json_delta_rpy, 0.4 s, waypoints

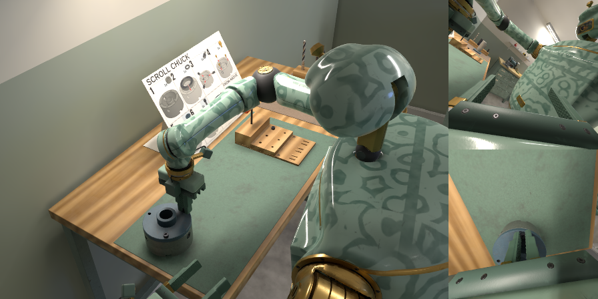R 475 -116 85, -1 0 -100, -98 18 1, 11. L 300 109 175, -41 -89 21, -75 46 47, 110. Base. Camera 51 568 897, 32 -72 -62, -92 -39 -2

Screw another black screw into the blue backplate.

{"right": {"position": {"x": 0.3, "y": 0.1, "z": -0.4}, "rotation": {"roll": 0.0, "pitch": -0.7, "yaw": -52.6}, "grip": 0.00}, "left": {"position": {"x": 0.4, "y": 0.2, "z": -0.1}}, "base": {"forward": 0.0, "left": -0.1, "turn_left": 0.0}}
